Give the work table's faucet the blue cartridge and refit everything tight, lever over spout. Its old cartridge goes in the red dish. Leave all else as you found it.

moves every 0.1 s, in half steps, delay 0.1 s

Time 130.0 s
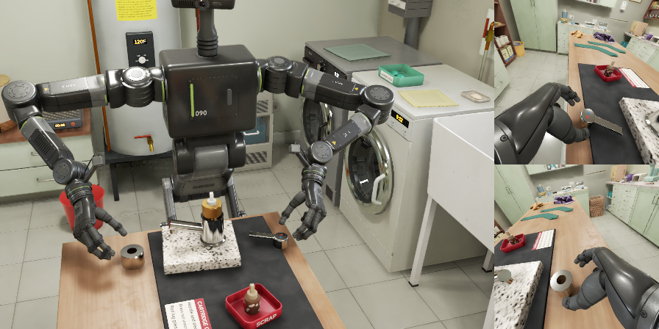C528 R416693514569571487482500402075t515502625i524592625m506593626r490540566l479539560e339632599 L527695531438571466452500588058t515490625i524417626m506417626r490460566l479461560e599645624

L480522490m500505500
L492510495t500496500i500505500m500506500
Lt500496500i500505500m500506500
Lt500496500i500505500m500506500
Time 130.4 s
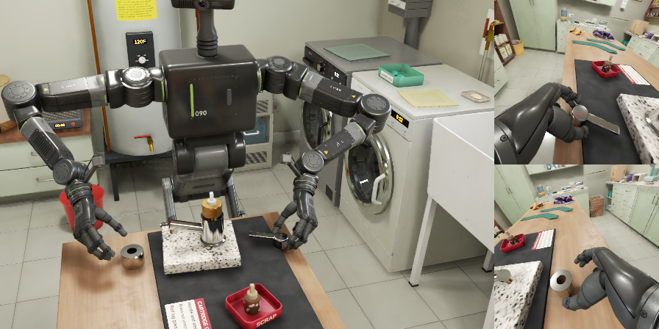C528 R416693514570571487482500402075t515502625i524592625m506593626r490540566l479539560e339632599 L522700529438571466452500588047t515485625i524422626m506423626r490460566l479461560e596650620

Lt500496500i500505500m500506500
Lt500496500i500505500m500506500
Lt500495500i500506500m500501500
Lt500500499i500506500m500500499
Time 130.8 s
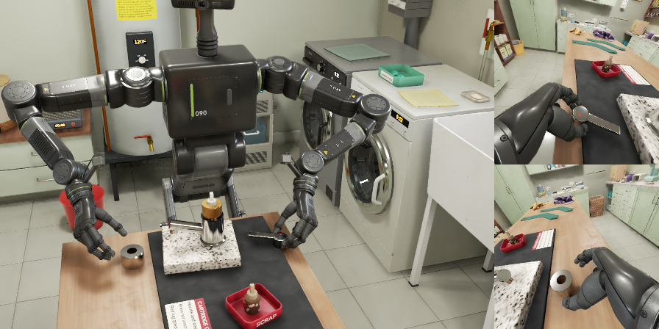C528 R416693514570571487482500402075t515502625i524592625m506593626r490540566l479539560e339632599 L522700529438571466452500588037t515481625i524429626m506430626r490460566l479461560e596650620

Lt500495499i500502499m500504498l500500499
R503498499 Lt501487498i499505499m500508498r500500498l500500498
R510506499 L502490501t501480496i499507498m500510497r500500497l501500497
R520516498 L499478502t502479495i499509497r500500497
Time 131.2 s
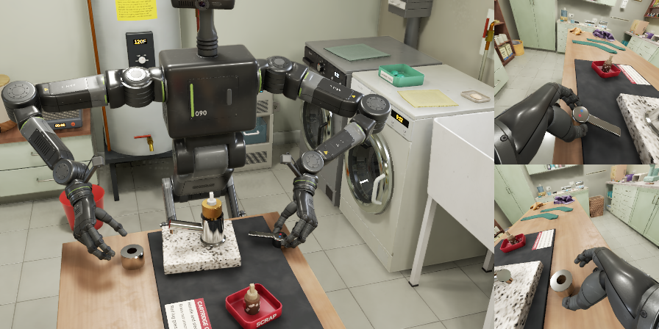C528 R416693514570571487482500402075t515502625i524592625m506593626r490540566l479539560e339632599 L522700529438571466452500588035t515481624i524431626m506431625r490460566l478461559e596650620

R530526498 L496460500i499510497m500511496r500500497l501499497
R536532495t500502500i500497500m500498500 L491448499r500500497
R534530495t500504500i500495500m500495500 L482442498r500500497l500500498e497468482
R524522496t500504500i500495500 L475444498m499511497r500500497l500500498
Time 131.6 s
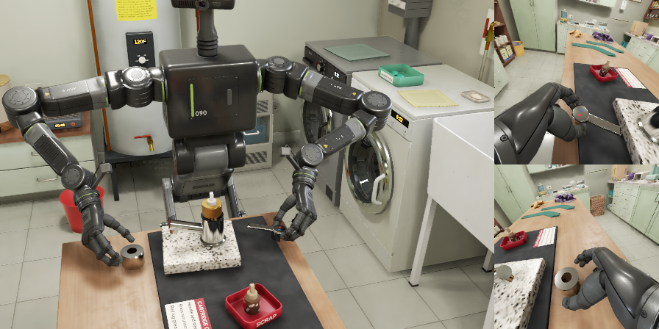C528 R422698513570571488482500402074t515502625i524591625m506592626r490540566l479539560e341635594 L521693529438571466452500588033t515479624i524431625m506432625r490460562l479460555e596647619

R513510499t500504500i500495500m500495500 L477456500
Rt500504500i500495500m500495500 L485472502r500499497l500499498
Rt500504500i500495500m500495500 L494486501
Rt500504500i500495500m500495500
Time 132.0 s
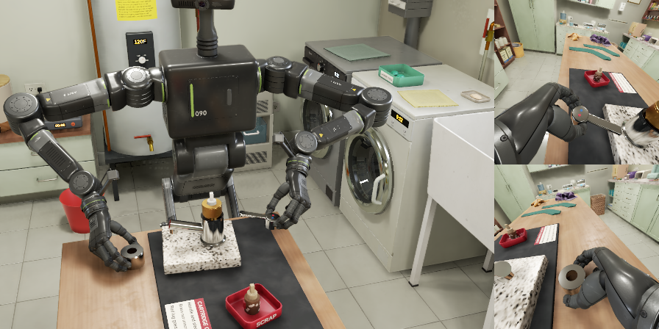C528 R425702512570571487482500402063t515507625i524584625m506585626r490540566l479539560e342638591 L516685528438571466452500588033t515479624i524431625m506432626r491460559l479460553e595642615

Rt500504500i500495500m500495500 Lr499499499l500499499
Rt500504500i500495500m500494500
Rt500499500i500499500m500494500
Rt500503500i500499500m500498499 Lr500499499
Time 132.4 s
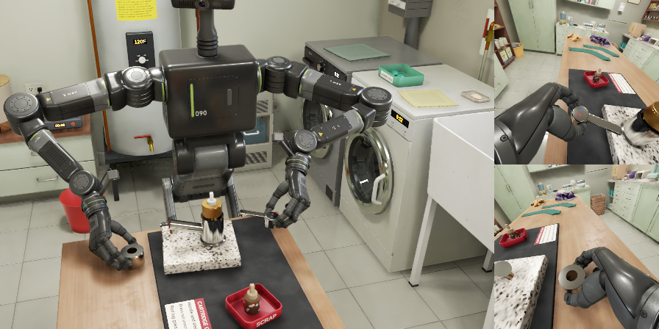C528 R425702512570571487482500402054t515511625i524579625m506579626r490540566l479539560e342638591 L516684528438571466452500588033t515479624i524431625m506432626r490458557l478459552e595642615

R501496503t500511499i500496499m500497498r500500498l500501498
R501482503t501519498i499492499m500494498r500500497l501500497
R502464501t501520497i499491499m500492498r500500497l501501497
R506440502t502520497i499489499m500490498r500500497l501501497
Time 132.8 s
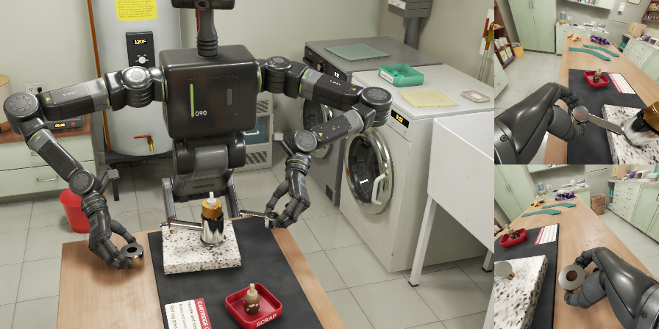C528 R425699512570571487482500402051t515512624i524578625m506578625r490540563l479539557e342636592 L516684528438571466452500588033t515479624i524431625m506432626r490458556l478458551e595642615

R512416503m500489498r500500497
R524402508500502500500r500500497l500500498
R537400512r500500497l500500498
R546400513
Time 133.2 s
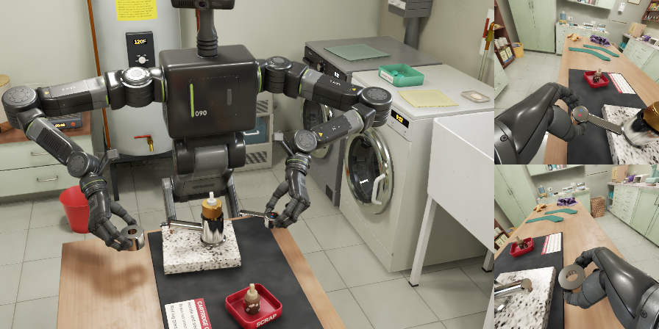C528 R427685513569571487481500402051t515512624i524578625m506578625r490540560l479540555e341634594 L516684528438571466452500588033t515479624i524431625m506432626r490458556l478458551e595642615

R550400510500502500500m500490498r500501498l500501498
R556404512e517488461
R566408515500502500500
R580424520r500501498l500501499
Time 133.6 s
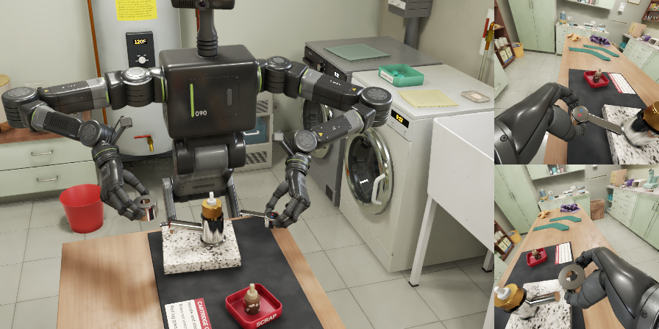C528 R439662516569571486480500402051t515512624i524578625m507578625r490541558l478541552e344631586 L516684528438571466452500588033t515479624i524431625m506432626r490458556l478458551e595642615

R592446523500502500500
R604464523
R606480524498502499500r499501499
R606494524498504499500
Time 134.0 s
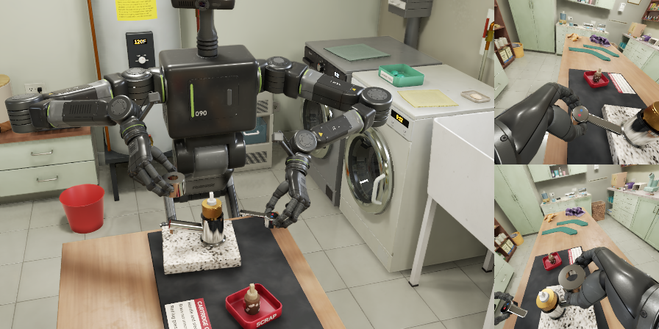C528 R456652519569571485479500402051t515512624i524578625m507578625r490542556l478542551e353630573 L516684528438571466452500588033t515479624i524431625m506432626r490458556l478458551e595642615

R597506523e590500424
R561528515
R525544509
R504546505 Lt501480496m500511496r500499499l500500499
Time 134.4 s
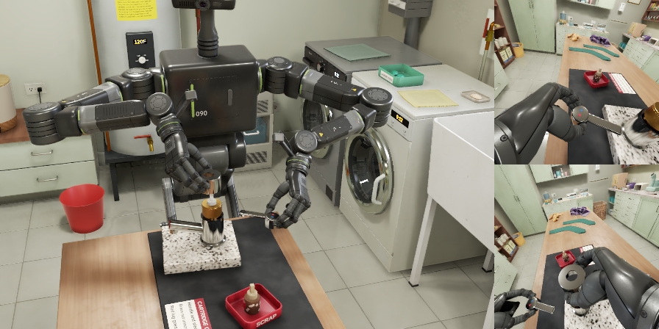C528 R475654523569571483477499403051t515512624i524578625m507578625r490543556l478542551e370631558 L517684528438571466452500588033t515479624i524431625m506432626r490458556l478458551e595642615

R498538503
R498522503
hold
hold
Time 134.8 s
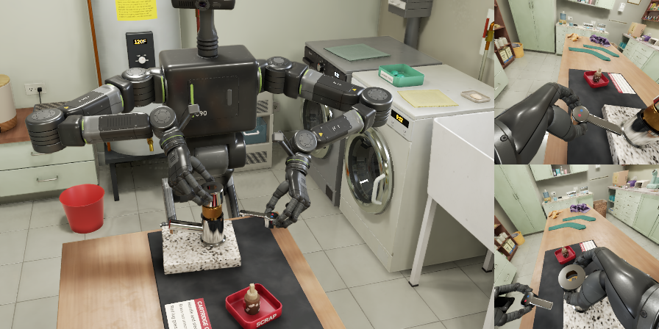C528 R476662523569571483477499403051t515512624i524578625m507578625r490543556l478542551e370636558 L516684528438571466452500588033t515480624i524431625m506432626r490457555l478458551e595642615

hold
hold
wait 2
R497496501
hold
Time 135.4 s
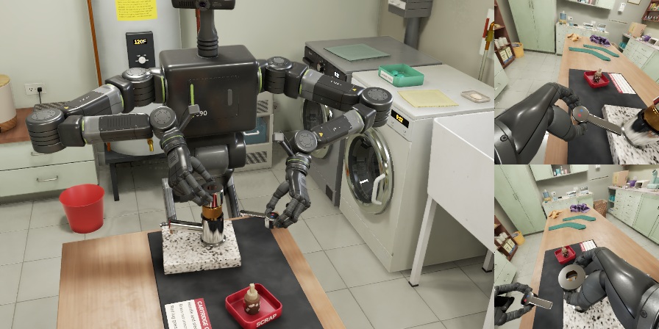C528 R476662523569571483477500403051t515512624i524578625m507578625r490543556l478542551e370636558 L516684528438571466452500588033t515480624i524431625m506432626r490457555l478458551e595642615

hold
hold
R498506503t501521497i499489498
R498514503
R498520503
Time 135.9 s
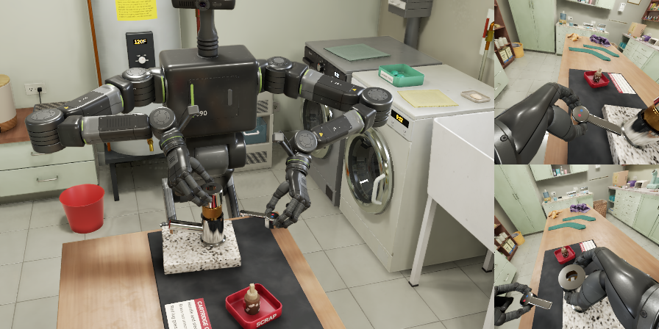C528 R475663523569571483477500403051t515512624i524578625m507578625r490543556l478542551e370636558 L516684528438571466452500588033t515480624i524431625m506432626r490457555l478458551e595642615

R501518503
hold
hold
hold
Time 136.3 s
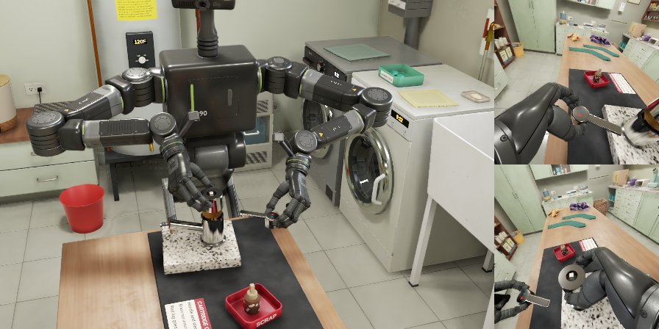C528 R475666523569571483477500403051t515512624i524578625m507578625r490543556l478542551e370638558 L516684528438571466452500588033t515480624i524431625m506432626r490457555l478458551e595642615

hold
R499498502
R499504502t503534493i498483497m499484496r500500501
R499516502t505546485i497477494m499478492 Lm500512495
R499526502t505547484i497476494m499477492
R499532502t505548484i498474494m499476492r500501500
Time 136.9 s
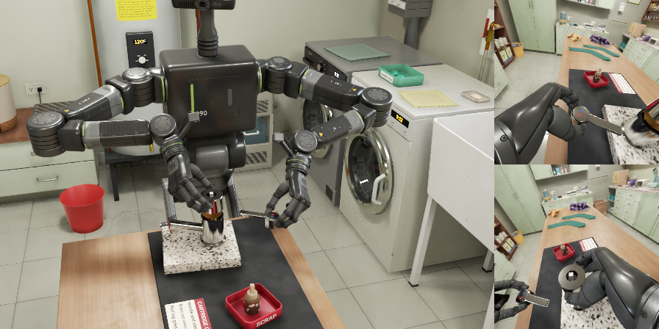C528 R475668523569571483477500403050t515513624i524577625m506577625r490542556l478542551e369639558 L516684528438571466452500588033t515480624i524431625m506432625r490457555l478458551e595642615

R498532503r500501499
R498530503t504548483
R501534503
R501540503
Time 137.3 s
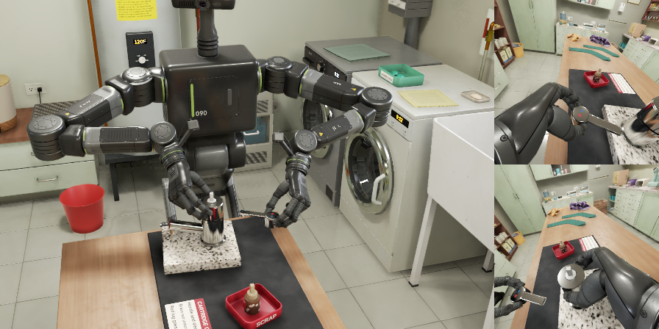C528 R475673523570570483477498403049t518513625i525577626m506576625r490543556l478542551e369642559 L516684528438571466452500588033t515480625i524432625m506432625r490457555l478458551e595642615

R502542501
R502540501507502504500
hold
hold
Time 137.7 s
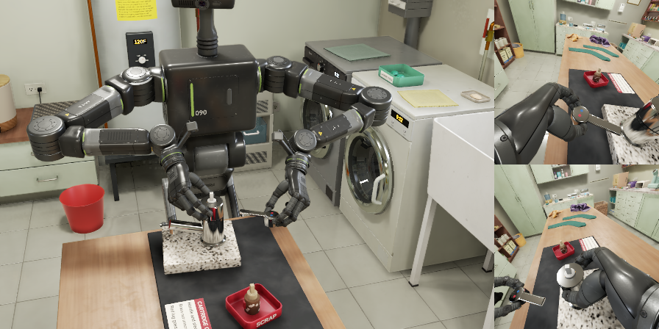C528 R475673524570569481477497403049t521513624i526578626m507576625r490543556l478542551e368643560 L516684529438571466452500588033t515480625i524432625m506432625r490457555l478458551e595642615

hold
R503526499e509498494
R503514499
R504502500
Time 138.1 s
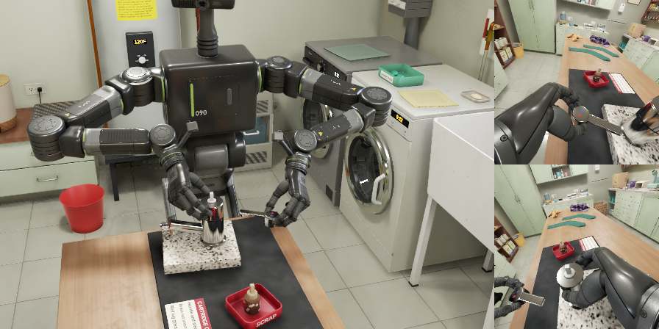C528 R475673524570569481477497403049t521513625i526578626m507576625r490543556l478542551e369642560 L516684529438571466452500588033t515480625i524432625m506432625r490457555l478458551e595642615

R502492501
R502492501
hold
Rt504548483i497475494m500477492
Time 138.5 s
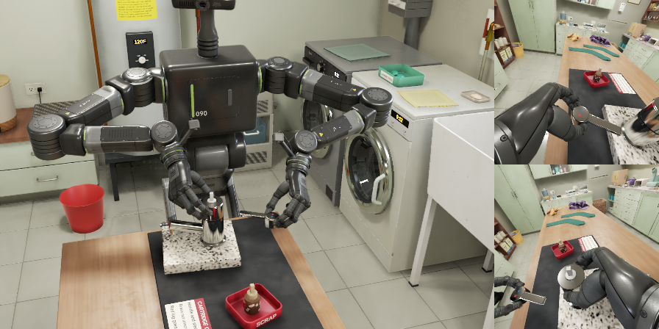C528 R475672523568571483476499403049t517513625i524577626m505576625r490543556l478542551e370640559 L516684528438571466452500588033t515480625i524432625m506432625r490457555l478458551e595642615

hold
Rt503537490i498481496m500482494
Rt501513499i500493500m500494499
R499498502t500499500i501500500m499500500
Ri500501500m500501500
Rt500500499i500502500m500502500
